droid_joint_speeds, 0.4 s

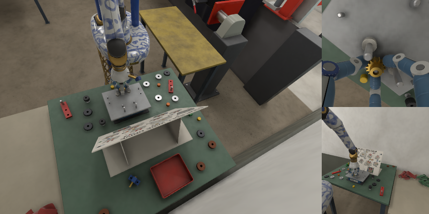R joints 25 21 11 125 -9 33 66, 413 -95 75, 0 -1 -100, 29 -96 1, 26, tips 0 -21 146, 19 10 146, -18 10 147. Torso joints 575. Base. Camera 914 -191 725, -42 31 -85, 42 90 12

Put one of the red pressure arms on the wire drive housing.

[0.02, -0.08, 0.02, -0.02, 0.04, 0.09, -0.03, 0.76, 0.000, -0.011, 0.000, 0.005, 0.005, 0.000, -0.009, 0.006, -0.002, 0.000, 0.000, 0.000, 0.000]
